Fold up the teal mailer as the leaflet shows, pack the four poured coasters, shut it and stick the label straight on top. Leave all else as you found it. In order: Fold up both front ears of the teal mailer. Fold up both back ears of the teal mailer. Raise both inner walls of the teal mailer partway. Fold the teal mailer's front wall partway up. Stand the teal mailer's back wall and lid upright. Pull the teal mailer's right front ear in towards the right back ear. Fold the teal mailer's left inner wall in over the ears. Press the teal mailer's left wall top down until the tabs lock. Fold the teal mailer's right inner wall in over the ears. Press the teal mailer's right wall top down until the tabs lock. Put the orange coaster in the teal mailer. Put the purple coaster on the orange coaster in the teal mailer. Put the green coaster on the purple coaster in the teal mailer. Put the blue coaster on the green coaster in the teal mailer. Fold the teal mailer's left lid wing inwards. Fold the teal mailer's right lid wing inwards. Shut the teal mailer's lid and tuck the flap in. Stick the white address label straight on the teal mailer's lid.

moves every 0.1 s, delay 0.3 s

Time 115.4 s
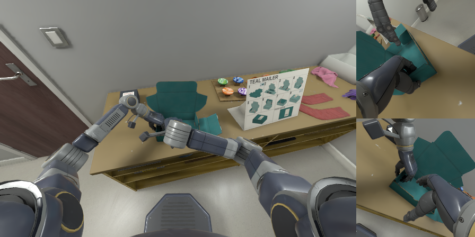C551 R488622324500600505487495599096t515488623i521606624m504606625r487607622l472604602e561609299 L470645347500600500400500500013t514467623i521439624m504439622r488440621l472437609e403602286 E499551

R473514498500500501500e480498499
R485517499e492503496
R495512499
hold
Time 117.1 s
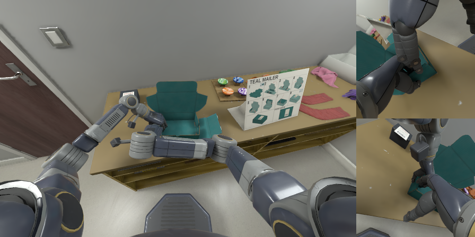C551 R468631321500600505497495600096t515488623i521606624m504606625r487607622l472604602e542608300 L470645347500600500400500500013t515467623i521439624m504439622r487440621l472437609e404602286 E499551

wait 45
Li499515494r501506497
hold
hold
hold
Lr500504498
hold
hold
hold
hold
hold
hold
R502504500 Lt501479492i499513495r501503499
R502508500 Lt501482494i499511496m501509496
R502510500 Lt501484495i500510497m501508496r501502499
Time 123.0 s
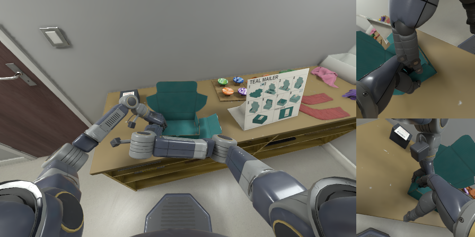C551 R468631321500600505497495600096t515488623i521606624m504606625r487607622l472604602e542608300 L470645347500600500400500500013t515467623i521439624m504439622r487440620l472437609e404602286 E499551

R502510500 Lt501485496i500509497m501507497r500502499
R502514499 Lt501486496i500508497m501506497
R502517499498500499500 Lr500501499
R502520498m501500502 L500504499t501486496i500507498m500505498
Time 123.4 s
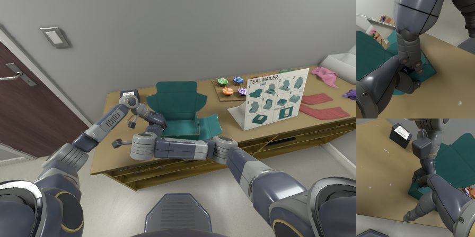C551 R468633322499600507497493600096t515488623i521606624m504606625r487607622l472604602e543609300 L470646347500600500400500500013t514467623i521439624m504440622r488440620l472437609e403602286 E499551

R503522498 Lt501487496r500501500
R503524497m501499504 L500505500i500506498r500500501
R503525498m501497505 L500506500t502485496i500508497m500506498l500502500
R503526499m501495506 L501507500t502486496r500501500
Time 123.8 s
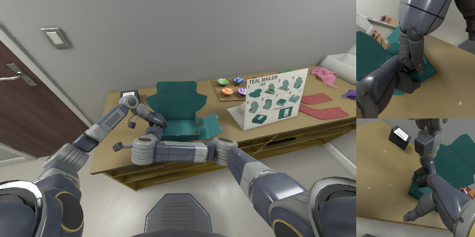C551 R467634322499599512497488599096t515488623i521606624m503608622r487607622l472604602e543610300 L470646348500600501400500500013t514468623i521439624m504440622r488440620l472437609e403603287 E499551

R503526499m501493506 L501508500i500507498
R503527500m501491507 L501508500
R503527501m502488507 L501507501t503486496i500503500l501501500
R503525500m502483507 L502505502t503484495i500502500m500498504l501502500
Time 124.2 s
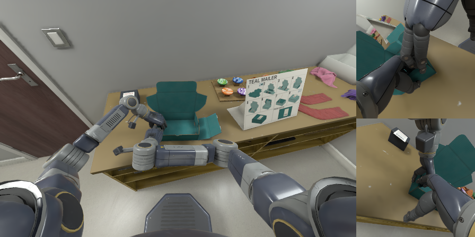C551 R468636322499599516497484599096t515487623i521606624m503613622r487607622l472604602e543611299 L470647348500600501400500500010t514467623i521441623m504442621r488440621l472439609e404603288 E499551

Rm502476508 L503505502i500503499m500498503
R504521499m501469509 L503505501i500505499m500500502
R504520499m501464510 Lm500501500
Rm501460509
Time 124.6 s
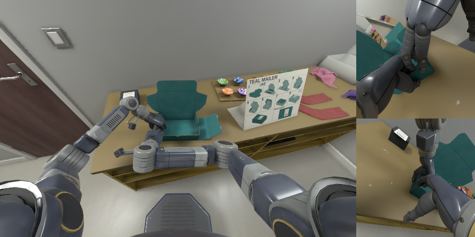C551 R468638321499599516497484599096t515487623i521606624m504626620r487607622l472604602e544612298 L469648348499600500400499500006t515464623i521444623m504443622r488441620l473440609e404604287 E499551

Rm501456509 Li499505498
Rm501454508
Rm500454507 Lt501486495
Rm500453506
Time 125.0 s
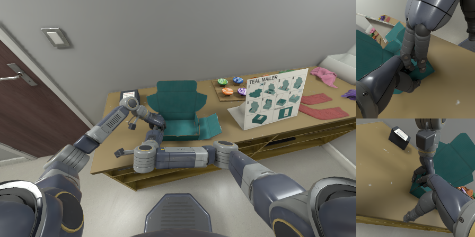C551 R468638322499599517497483599096t515487623i521606624m504626620r487607622l472604602e544612298 L469648348499600500400499500005t515464623i521444624m504443623r488441620l473441609e404604287 E499551

Rm500453506
hold
Rm500453505
Rm500452504
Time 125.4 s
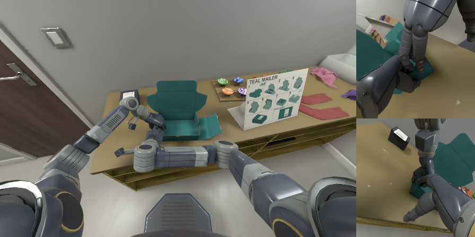C551 R468638322499599517497483598096t515487623i521606624m505623620r487607622l472604602e545612298 L469649347499600500400499500005t515464623i520445623m504443623r488441620l473441609e404604286 E499551

Lt500486495
Rm500453504
Rm500452504
Rm500452505
hold
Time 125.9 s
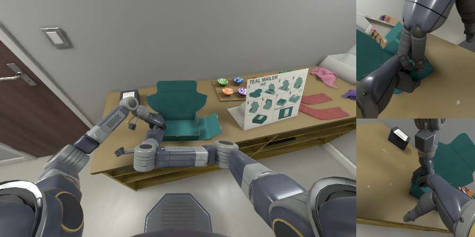C551 R468638322499599517497483599096t515488623i521606624m505622620r487607622l472604602e545612298 L469649347499600500400499500005t515464623i520445623m504443623r488441620l473441609e404604286 E499551

hold
Li500505498
Lt499486495
Rm499452505
hold
hold
hold
Rm500452506
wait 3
Li500506498
Lt499487496
hold
hold
Lt498486495
Li499505498
hold
hold
Rm499452506
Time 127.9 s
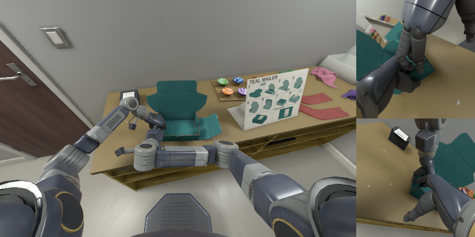C551 R468638322499599516497484599096t515488623i521606624m504622618r487607622l472604602e545612297 L470649347499600500400499500005t514465623i520445623m504444623r488441620l473441609e404604286 E499551

hold
hold
hold
hold
hold
Rm500452506
hold
hold
hold
hold
hold
hold
Lt498487496
hold
hold
L503502501
hold
Lt499486495
hold
hold
hold
Rm500452506 Li500506497
hold
hold
hold
Lt498487495
hold
hold
hold
Li500505498
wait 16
Li500506498
hold
hold
hold
hold
hold
hold
hold
hold
hold
hold
hold
hold
hold
Lt499487496
hold
hold
hold
Rm501452506
hold
hold
Rm500452506
hold
hold
hold
hold
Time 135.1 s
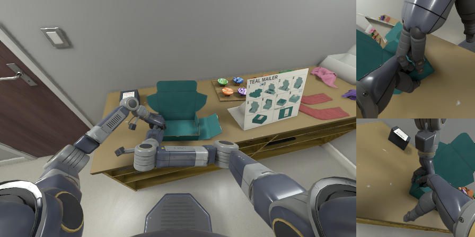C551 R468638322499599516497484599096t515488623i521606624m504622618r487607622l472604602e545612297 L470649347499600500400499500006t513465623i521445623m504444623r488441620l473441609e404604286 E499551

hold
hold
hold
Rm499452506
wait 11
Rm500452506
hold
hold
hold
hold
R504511496 L503503501
R504500498t500510502i500492502m500463507r500496500l500497502e499495505 L503504501
R503488499t500517502i500483502m500469506r500488500l501491505e496491508
R504479498t500516501m500481503r500488500e495490508
R514472498t500512500i500489500m500487501r500489500l501491504e503491507 Lt500485495i499508497m500501500l500501500
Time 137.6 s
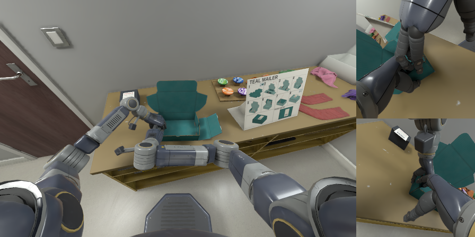C551 R468636323500599514496486599096t515489623i521605624m504612623r487606622l472604602e545610299 L470649347500600500400500500006t513465623i521445623m504444623r488441620l473441609e404604286 E499551

R527469499t500509500i500491500m500488500r500488500l500491503e514494507 Ll500502500
R540475501498499501500t499509500i500490500r500488500l500491502e528500502 Lm500502500
R547482504500497501500t500508500i500490500m500490500r500488500l500488501e540504496 Lt501486496
R546491507502491501500t500507500i500497500m500495500r500494500l500494500e551508488
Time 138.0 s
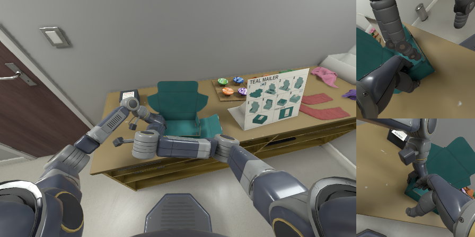C551 R472627321500600506496494600068t516506624i521588626m504589626r487593622l473594607e544608300 L470649347500600500400500500005t513465623i521445623m504444624r488441620l473441609e405604285 E499551

R541498509503486502500t500502500i500496500r500495500l500495500e557510480 L501502499
R536501511503483503500t500502500r500496500l500497500
R533502512503482503500m500498500
R532503512504483503500t500508499i500494499m500497499
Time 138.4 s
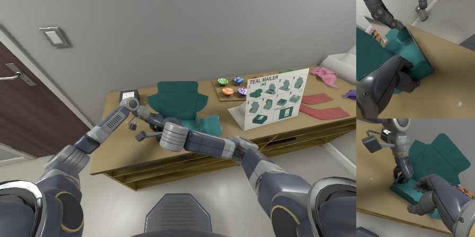C551 R493620325497600508484491598047t515516625i521579626m504577625r487580622l473582609e567610296 L470649347500600500400500500005t513465624i520445623m504444624r488441620l473443609e404604285 E499551

R532503512504483503500t500501500i500500499m500499500
R533502512504483503500m500501500e540500460
R533502512504483504500e537495462
R532503512504483504500t500499500
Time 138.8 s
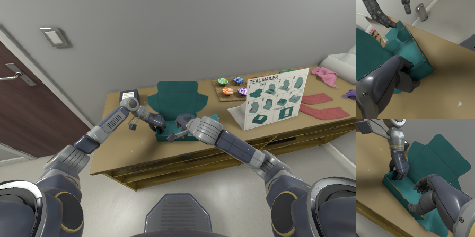C551 R504621330490599511462486592040t515519624i521574625m504575625r487577622l473579609e583614285 L470649347500600500400500500005t513465624i520445623m504444624r488441620l473443609e404604285 E499551

R532503512504482503500
R532502512504482503500
R532502513504483503500
R532502513504483503500
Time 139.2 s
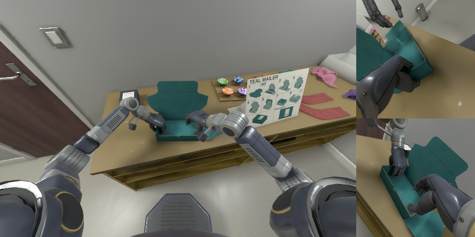C551 R518622335482597513441478578044t515517624i521576625m504576625r487577622l473579609e599612268 L470649347500600500400500500005t513465624i520445623m504444624r488441620l473443609e404604285 E499551

R532502512504482504500
R531502512504482504500
R531502512504482503500
R530502512504482503500
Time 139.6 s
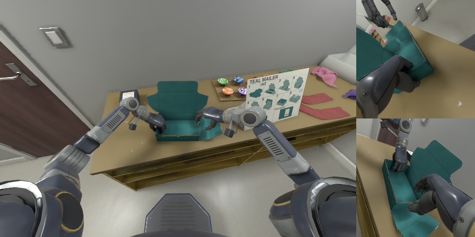C551 R531623341474596513424471559044t515517624i521576625m504576625r487577622l473579609e607607261 L470649347500600500400500500005t513465624i520445623m504444624r488441620l473443609e404604285 E499551

R530502512504482503500
R531502512504482503500
R528502511504483503500 Lt502485495
R517501507502490502500
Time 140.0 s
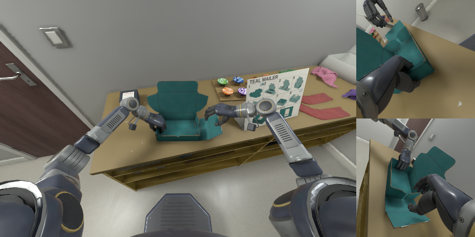C551 R545624347465593511414464535044t515517624i521576625m504576625r487577622l473579609e608605263 L470649347500600500400500500005t513465624i520445623m504444624r488441620l473443609e404604285 E499551

hold
hold
R500500499
R503502499501500501500e502498500
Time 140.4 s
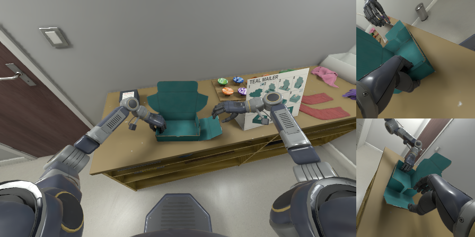C551 R554624351460591507410459516044t515517624i521576625m504576625r487577622l473579609e607601271 L470649347500600500400500500005t513465624i520445623m504444624r488441620l473443609e404604285 E499551

R517509498502501505500
R532516497502503510500
R539521497502503512500
R536523497502503512500
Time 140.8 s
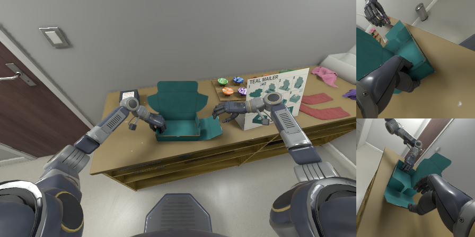C551 R555625350459591508411458516044t515517624i521576625m504576625r487577622l473579609e608601271 L470649347500600500400500500005t513465624i520445623m504444624r488441620l473443609e404604285 E499551

R520526498502502509500e494506501
R502529499502501505500e492506503
R492530499501500502500e490508504
R489527499500500502500e490508505
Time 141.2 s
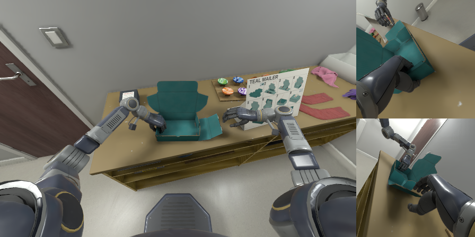C551 R570634350444582513420442519044t515517624i521576625m504576625r487577622l473579609e605605268 L470649347500600500400500500005t513465624i520445623m504444624r488441620l473443609e404604285 E499551

R493516499
hold
hold
hold
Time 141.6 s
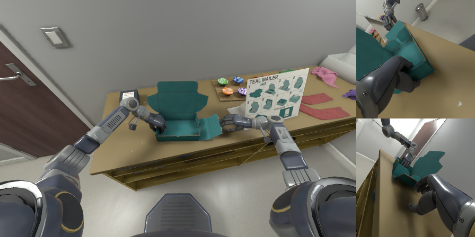C551 R567646350440579514423438518044t515518624i521576625m504576625r487577622l473579609e602609269 L470649347500600500400500500005t513465624i520445623m504444624r488441620l473443609e404604285 E499551

Rt500498500
R499500499
hold
R499500499
Rt500498500
Lt503485495i500509496
hold
R498498500t500498501
R491492500t500497501
R484486499
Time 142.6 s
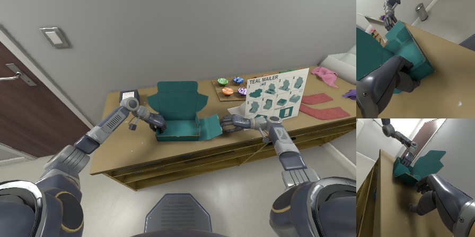C551 R567646350440579514423439518044t515518624i521576625m504576625r487577622l473579609e601609269 L470649347500600500400500500005t513465624i521445623m504444624r488441620l473443609e404604285 E499551

R480481499t500501500
R477478499
R473479499
R469482499e498503497
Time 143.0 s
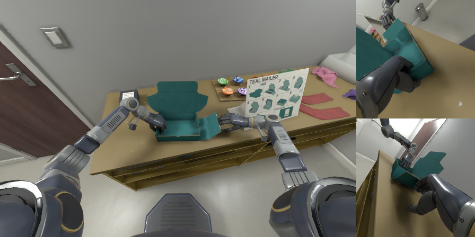C551 R562642350440579514423439518046t515515625i521576625m504576625r487577622l473579609e601610267 L470649347500600500400500500005t513465624i521446623m504444624r488441620l473443609e404604285 E499551

R466486498e497503499
R465489498500499500500e495504501
R465493498500498500500i501501501e494504505
R465497499500497499500i501501501e494503507
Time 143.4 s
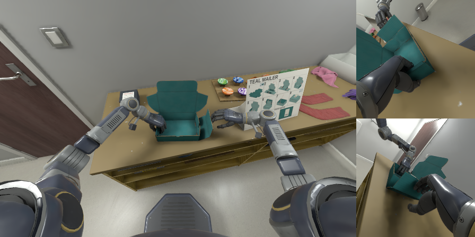C551 R550634350441579514423439518044t515517625i521576625m504576625r487577622l473579609e600612265 L470649347500600500400500500005t513465624i521446623m504444624r488441620l473443609e404604285 E499551

R468503499500496498500i501501501e494501510
R471508498500495496500e495498513
R475511498499494493500
R479511499499494489500
